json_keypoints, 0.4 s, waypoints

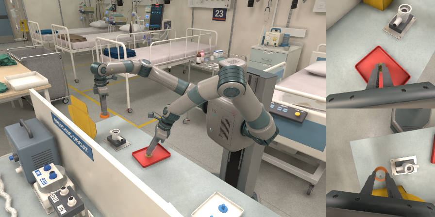R 677 -410 147, 0 -1 -100, 9 100 -1, 35. L 560 -67 31, 38 -24 -90, -53 -85 0, 11. Base. Camera 996 791 755, -47 -77 -44, -86 52 1
{"right": {"points": [677.0, -408.9, 266.6, 674.3, -437.0, 146.8, 679.2, -382.7, 146.4]}, "left": {"points": [515.0, -38.2, 138.1, 552.0, -80.0, 30.7, 568.2, -54.0, 30.6]}, "base": [0.0, 0.0, 0.000]}

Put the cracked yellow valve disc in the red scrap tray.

{"right": {"points": [677.3, -408.9, 266.6, 674.9, -434.3, 146.8, 679.2, -385.4, 146.5]}, "left": {"points": [515.1, -38.5, 138.1, 547.6, -87.5, 30.9, 572.9, -47.1, 30.7]}, "base": [-0.2, 0.2, 0.000]}
